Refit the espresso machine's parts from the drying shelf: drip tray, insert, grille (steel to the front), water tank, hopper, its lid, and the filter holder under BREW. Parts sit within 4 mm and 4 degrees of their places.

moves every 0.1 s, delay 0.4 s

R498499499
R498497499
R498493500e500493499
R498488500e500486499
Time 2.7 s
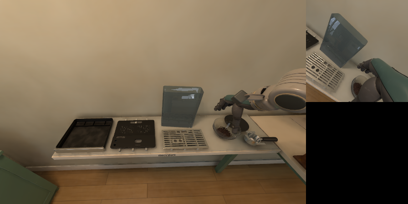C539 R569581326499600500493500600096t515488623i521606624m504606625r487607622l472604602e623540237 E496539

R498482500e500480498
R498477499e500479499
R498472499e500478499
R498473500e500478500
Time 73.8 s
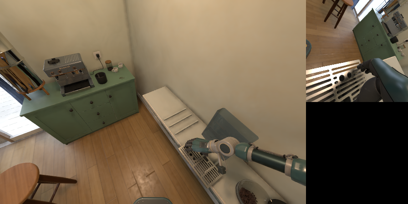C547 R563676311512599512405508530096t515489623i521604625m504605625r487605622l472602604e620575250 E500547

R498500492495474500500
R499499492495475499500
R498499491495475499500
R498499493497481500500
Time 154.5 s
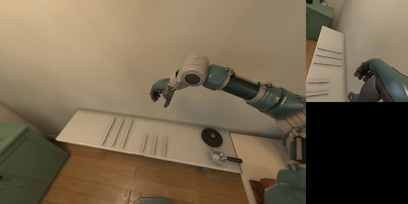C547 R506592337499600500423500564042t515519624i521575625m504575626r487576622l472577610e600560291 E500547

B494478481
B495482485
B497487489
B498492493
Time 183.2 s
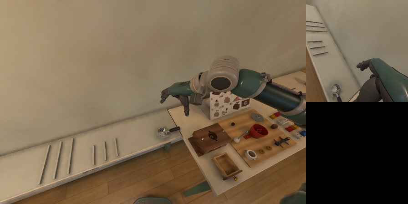C547 R521589328499600500422499563096t515488623i523606624m506606625r490540566l478539560e612558277 E500547

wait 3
R502519505499504502500t500508501i500494501m500495500
R506538511498507504500t500514501i500489501m500490500
R509547513498509505500t500516501i500486500m500487500
R508546513498509505500t500513500i500488500m500487500
R507546513498509505500t500514500i500488500m500487500
R507546514498509505500t500514500i500487500m500487500
R508545514498509505500t500512500i500488500m500488500
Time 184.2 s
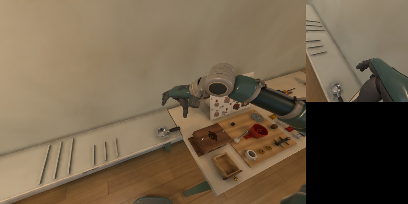C547 R522597330496600499426498567090t515495624i523599625m506601625r490540566l478539560e614561275 E500547

R508546513498509505500t500504500i500490500m500488500e499513496
R508546513498510505500t500502500i500495500m500496500
R508545513498510505500t500502500i500497500m500496500
R507545513498509505500t500499500i501500500m500501500
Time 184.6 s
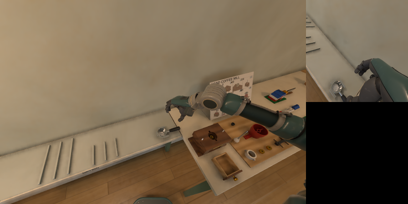C547 R525617336488599496435495576056t515513624i523583625m506585625r490540566l478539560e614569271 E500547

R507546514498509505500t500503500i500497500m500497500r500500499l501501499
R508546514498509504500t500501500i500499500m500499500r501500500l501500500
R508545513499509504500t500505500i500498500m500498500r500500499l500500499
R508545513499509505500t501511498i500495499m500495499r500501498l500500498
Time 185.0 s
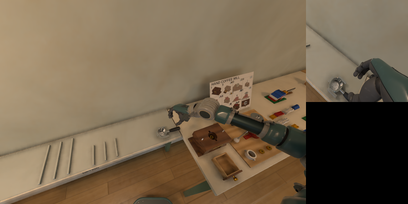C547 R529637342479598495447494585041t515519624i523574625m506575625r490540566l478539560e613576270 E500547

R508542512498509505500t500500501i500501500m500499500r500500501l500501500
R504526507t500497500r500500501l500500501e492510505
R500508502m500502501e498501503
R499499499501501500500e500499501
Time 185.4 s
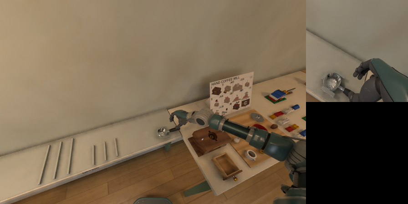C547 R532657348472596494459493591037t515521624i524572625m506573625r490540566l479539560e609585271 E500547

Rt500499500
R499499499
R499502500
R499513500
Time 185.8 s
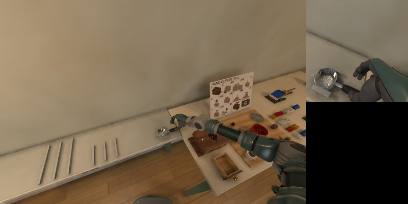C547 R534669352467594495466494594036t515522624i524572625m506572625r490540566l478539560e605589273 E500547

R499524499500499499500
R499526499
R499522499
R499518499
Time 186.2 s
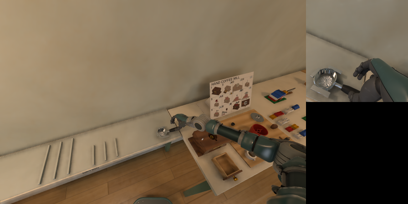C547 R534669352467594495467493594037t515521624i524573625m506573625r490540566l478539560e605590273 E500547

R499515499
R499509499
hold
hold
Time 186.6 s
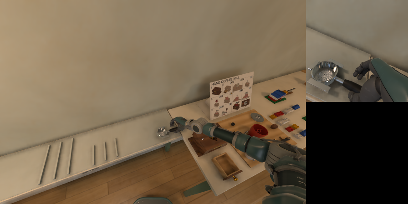C547 R535679352468594495466493594037t515521624i524573625m506573625r490540566l478539560e602594275 E500547

Rt499502500i500498500m500497500
Rt499505500i500495500m500495500
Rm500495500
Ri500495500m500495500
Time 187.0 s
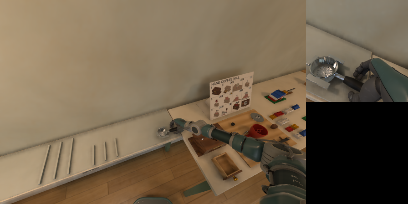C547 R535683353468594495466493594037t516521624i524573625m506573625r490540566l478539560e600595276 E500547

Rt499504500i500495500m500495500
Rt499504500i500495500m500495500
Rt499504500i500495500m500495500
Rt499505500i500495500m500495500
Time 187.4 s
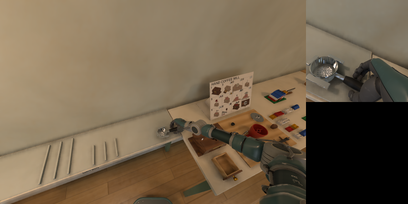C547 R535683353468594495466493594030t516523624i524568625m506568625r490540566l478539560e600595276 E500547

Rt500505500i500495500m500495500
Rt500501500i500500499m500495500
Ri500501500m500497500
Rt500510497i499495498m499497498r500500499l501500499
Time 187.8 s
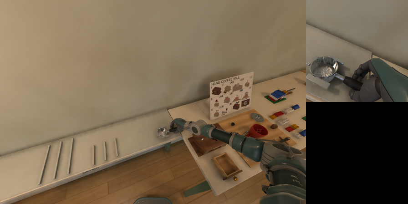C547 R535683353468594495466493594022t515526625i524563626m507564625r490540566l478539560e600595276 E500547

Rt501519495i499490498m499494497r500500497l501500497
Rt502524493i498488497m499491496
Rt502522493r500500497l501500497
Ri498488496m499490496r500500497l501501497
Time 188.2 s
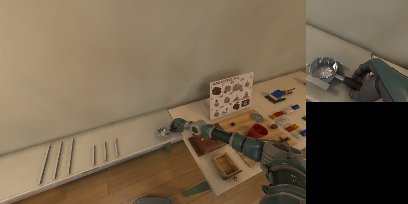C547 R535683353468594495466493594021t516525625i524562625m507561626r490540566l478539560e600595276 E500547

hold
Rt502520494r500500497l500500498
Rr500500497l500500498
R499501496499500500500
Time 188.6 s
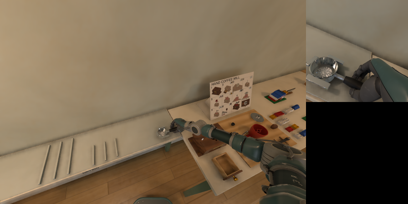C547 R535683353467594495466493594017t515529624i524561626m506561625r490540562l479539556e600595276 E500547

R499499496498500504500
R500496497497500508500r500501498l500501498
R500494498496501509500
R499486499496501509500t502514496i498491497m500494498
R499475498497500509500m500495498r499501499l500501499
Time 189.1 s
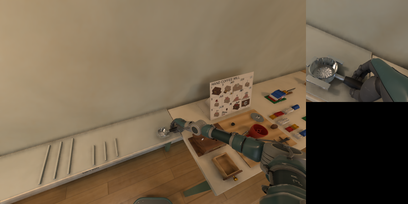C547 R535683353467594495466493594017t515529624i524561626m506561625r490540559l479540553e600595276 E500547

R499472498498502506500t503516495i498490496m500495498r499502499e510489495
R499477497499507503500t503519495i498489496m500494498e511481502
R498484497499511502500t503521494i498488496m500493497e510477505
R497487495499510502500r500501500e508480505
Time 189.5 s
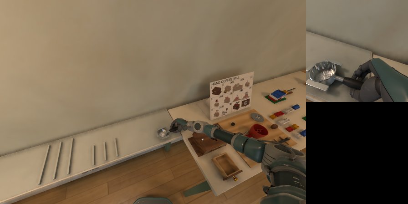C547 R535681352456589491468494595016t514529624i524561626m506559625r491541557l479541551e601596274 E500547

R496491494499508501500e505491499
R496494495499508501500t504520494e503502493
R495495495500508501500e502509489
R495495495500507500500e501514486
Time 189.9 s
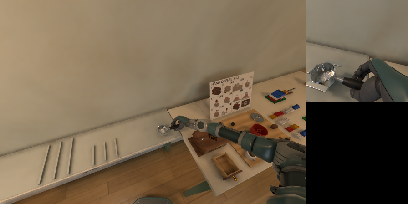C547 R535672351450586493477494597016t514529624i524561626m506559625r490542556l478542551e605588274 E500547

R496496496500507500500e500516485
R497496497500507500500e499515486
R498496497500508500500e498514487
R496494494500513500500
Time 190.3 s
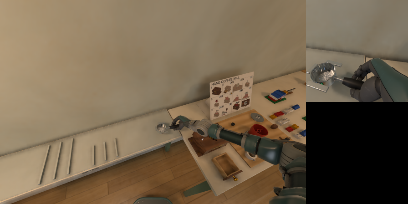C547 R534669350449586498488495599016t514529624i524561626m506559625r490543556l478541551e607588271 E500547

R495491491500520500500i498487495
R494489490500525499500
R494489490500527499500
R493490491500527500500
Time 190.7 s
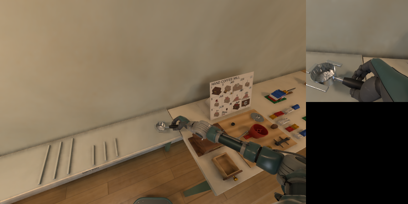C547 R533668350449586503499495600016t514529624i524561626m506559625r490543556l478541551e607595264 E500547

R493490491500527500500
R493489491500527499500
R492489490500527499500e469526499
R491490490500527499500e467524503
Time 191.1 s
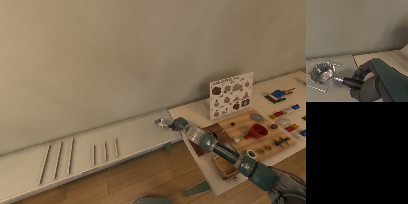C547 R532664347454587520532496595016t514529624i524561626m506559625r490543556l478541551e602608254 E500547

R491490491499526499500
R491489491499526499500
R491489492500526499500t505520493i498487495
R491490492500526499500
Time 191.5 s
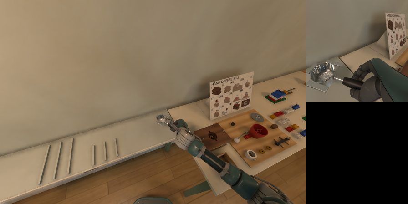C547 R531660344467587536567495574016t514529624i524561626m506559625r490543556l478541551e590620250 E500547

R491490492499527499500
R491490492499527499500
R490489493500526499500e452508509
R492492495500518499500e462506504
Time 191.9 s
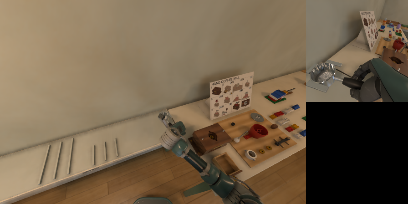C547 R529656341484588545590495543016t514529624i524561626m506559625r490543556l478541551e574629253 E500547

R494496496
R498498498500501500500t504520494m500495498
hold
hold
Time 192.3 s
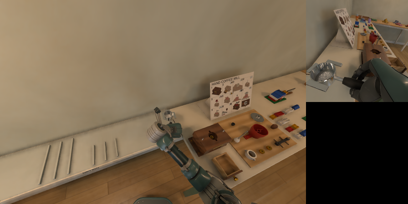C547 R527652338503588547600494504016t515529624i524561626m506559625r490543556l478541551e555634257 E500547

hold
R497499499501500499500
R497499499
hold
